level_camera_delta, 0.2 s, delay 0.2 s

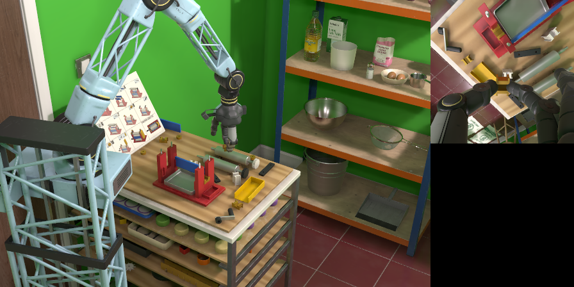R 46 1126 1899, -1 100 5, -27 -5 96, 14, tips 0 -19 176, 30 96 176, 0 18 178, -30 96 176. Base. Camera 1347, 0 51 86, 100 0 0

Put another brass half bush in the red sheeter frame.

R385507514500461501486t500509497i500500500m500486495r500499500 B500500500
